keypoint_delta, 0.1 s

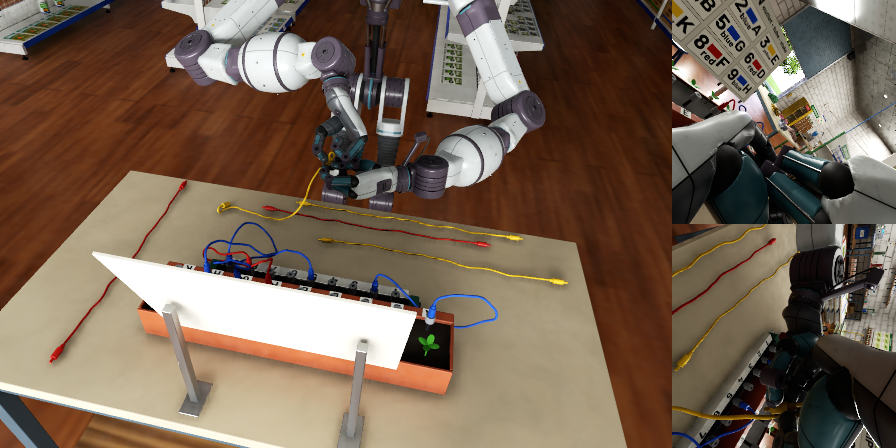R 4 620 898, -50 57 -65, 86 25 -44, 0, tips 23 44 132, 27 71 134, 9 55 82. L -2 634 913, -89 0 45, 45 0 89, 0, tips 21 -45 132, 27 -70 136, 9 -56 78. Base. Camera 861, 3 66 75, 100 -4 0

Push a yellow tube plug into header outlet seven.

R500503501488496505510503494t501490501i498511502m500500509 L500498499501502500501502501t505487494i503513492m500500500 B500500500
